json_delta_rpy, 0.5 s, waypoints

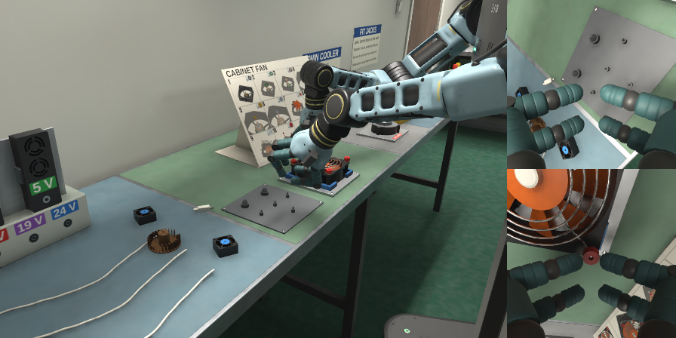R 490 -79 52, -3 -14 -99, 98 -20 0, 14, tips 19 -15 109, 19 15 109, -19 14 109, -19 -15 109. L 531 235 101, 53 -31 -79, -84 -13 -52, 14, tips 19 15 108, 19 -15 109, -19 -15 109, -19 15 109. Base. Camera 428 1044 462, 19 -90 -39, -98 -21 0

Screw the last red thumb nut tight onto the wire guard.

{"right": {"position": {"x": 21.1, "y": 9.0, "z": -0.2}, "rotation": {"roll": 0.2, "pitch": 0.1, "yaw": 74.9}, "thumb": {"thumb_x": 0.0, "thumb_y": -0.3, "thumb_z": 0.0}, "index": {"index_x": 0.0, "index_y": 0.4, "index_z": 0.0}, "middle": {"middle_x": 0.0, "middle_y": 0.3, "middle_z": 0.2}, "ring": {"ring_x": 0.0, "ring_y": 0.3, "ring_z": 0.3}}, "left": {"position": {"x": -0.1, "y": 0.1, "z": 0.1}, "rotation": {"roll": 0.1, "pitch": 0.0, "yaw": 0.0}, "thumb": {"thumb_x": 0.0, "thumb_y": 0.0, "thumb_z": 0.1}, "index": {"index_x": 0.0, "index_y": -0.1, "index_z": 0.7}, "middle": {"middle_x": 0.0, "middle_y": -0.1, "middle_z": 0.0}, "ring": {"ring_x": 0.0, "ring_y": 0.1, "ring_z": 0.0}}, "base": {"forward": -0.1, "left": 0.1, "turn_left": 0.0}}
